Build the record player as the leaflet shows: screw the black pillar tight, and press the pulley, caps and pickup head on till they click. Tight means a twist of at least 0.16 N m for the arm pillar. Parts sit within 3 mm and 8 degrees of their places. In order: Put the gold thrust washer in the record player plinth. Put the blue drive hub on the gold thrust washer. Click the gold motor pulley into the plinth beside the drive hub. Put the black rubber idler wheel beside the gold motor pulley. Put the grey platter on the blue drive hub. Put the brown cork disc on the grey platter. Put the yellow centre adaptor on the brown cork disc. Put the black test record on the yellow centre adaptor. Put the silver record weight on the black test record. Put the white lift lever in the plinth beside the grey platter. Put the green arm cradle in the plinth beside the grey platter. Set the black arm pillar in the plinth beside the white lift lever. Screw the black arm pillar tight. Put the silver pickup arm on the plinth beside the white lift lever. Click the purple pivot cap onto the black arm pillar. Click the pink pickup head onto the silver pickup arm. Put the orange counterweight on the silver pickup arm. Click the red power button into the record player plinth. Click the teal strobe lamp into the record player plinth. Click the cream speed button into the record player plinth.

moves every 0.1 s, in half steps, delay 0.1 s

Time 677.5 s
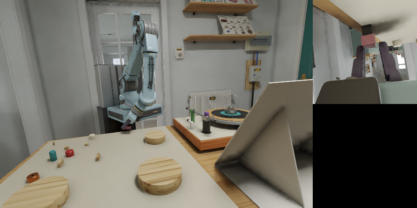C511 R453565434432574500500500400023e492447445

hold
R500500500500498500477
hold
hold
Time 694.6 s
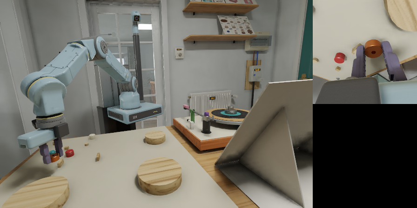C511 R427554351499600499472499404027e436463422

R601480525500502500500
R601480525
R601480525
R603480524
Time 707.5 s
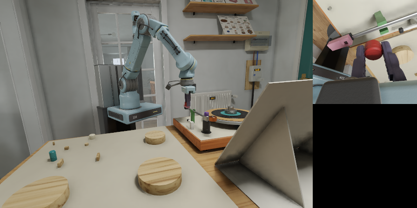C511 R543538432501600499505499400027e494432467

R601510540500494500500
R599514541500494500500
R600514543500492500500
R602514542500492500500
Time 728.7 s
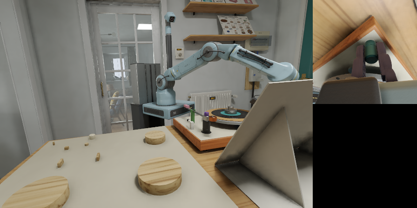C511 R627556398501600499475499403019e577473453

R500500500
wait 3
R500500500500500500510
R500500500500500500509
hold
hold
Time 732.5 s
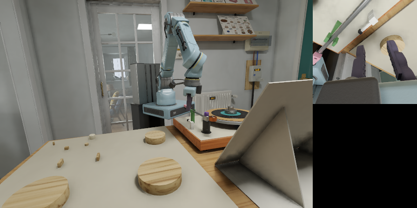C511 R529538407489599504466500406035e527432463

R392522510502504504500
R392522510502502504500
R391522508502502504500
R394520510502504504500
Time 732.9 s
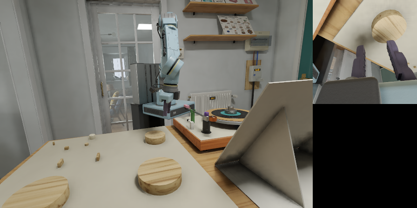C511 R508542409487599506464501407035e519433461

R392520510500504504500
R392520510500502504500
R391522508502502504500
R389522509502504504500
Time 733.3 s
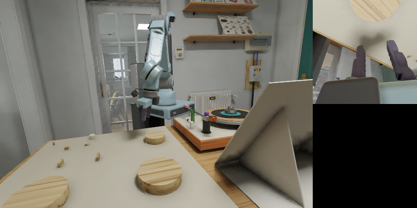C511 R481547411484598507462500408035e505436458

R389522509502504506500
R392522510
R395522509500502504500
R389522509500504504500
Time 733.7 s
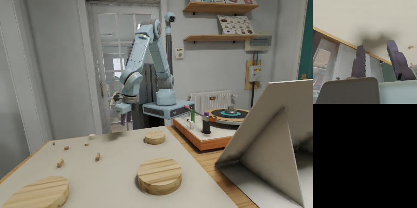C511 R457552413481598509459500409035e493442455

R392522510502504504500
R390522511502504504500
R394520510500502504500
R402520508500502504500
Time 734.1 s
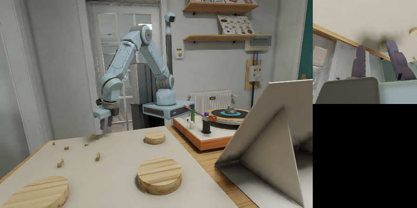C511 R436556415479597510457500410035e482447454

R419516508502502504500
R444512506502502504500
R475506502
R494502500
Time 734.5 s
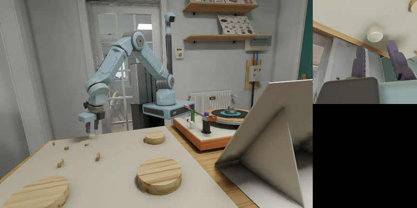C511 R421560417476597511456500410035e472455454

hold
hold
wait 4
R500508500
R499520498
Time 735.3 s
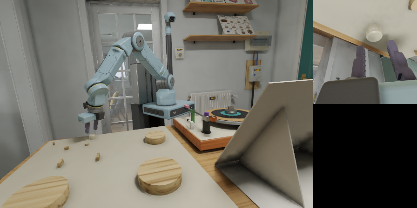C511 R421560417476596511456500410035e472455453

R499530498
R499534498
R499528498
R498518496
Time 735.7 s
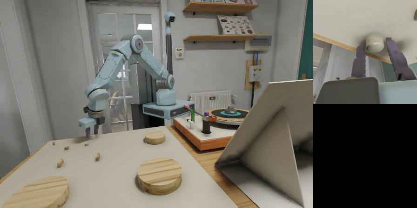C511 R420567416476596511456500410035e470459451

hold
hold
R500500500500500500465
hold
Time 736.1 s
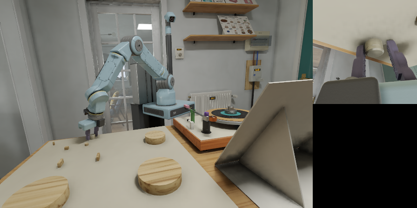C511 R420568416476596511456500410035e470460451

hold
hold
hold
hold
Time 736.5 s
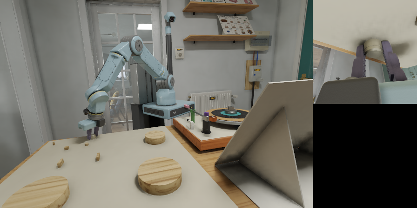C511 R420568416476596511456500410027e470460451

R500472500
R505446502
R532442509
R564454513
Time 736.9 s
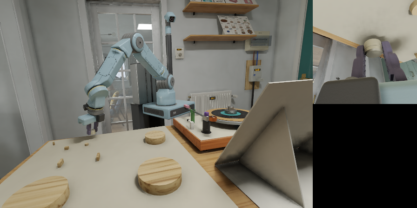C511 R423559417476597511456499410027e473453454

R588466518
R601474523
R605480524
R607478523
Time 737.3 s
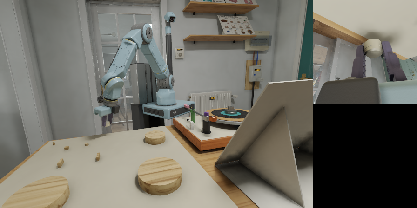C511 R444553421476597511456499410027e488442457

R604478522
R607478523
R607480523
R605480524
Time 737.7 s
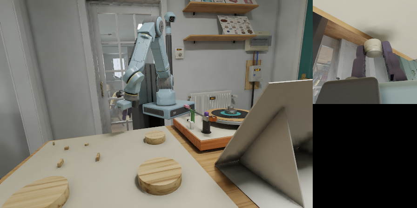C511 R467548426476597511456499410027e503434461

R602480522
R604478522
R607478523500498500500
R605480524
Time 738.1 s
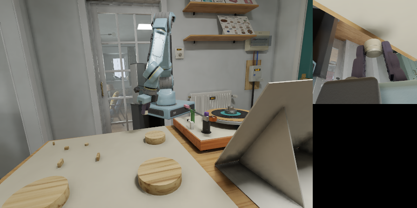C511 R490544431476597511456499410027e516427468

R604480522
R604480522
R605480524
R608480525
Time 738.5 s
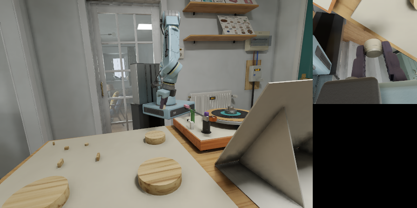C511 R513539436476597510457499410027e527423476

R606482525
R602486527
R602492531
R600504537
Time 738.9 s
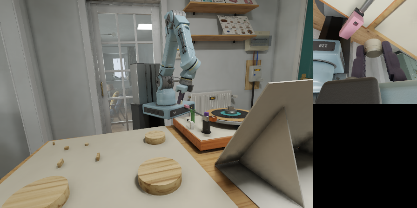C511 R536536443476597510457499410027e536421482

R585536534
R565564527
R539568516
R519554509499500498500e538530471
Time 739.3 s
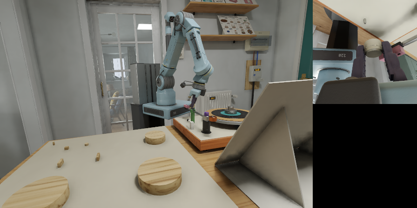C511 R550546448476597511457500410027e544425480

R506530504e522516486
hold
hold
hold
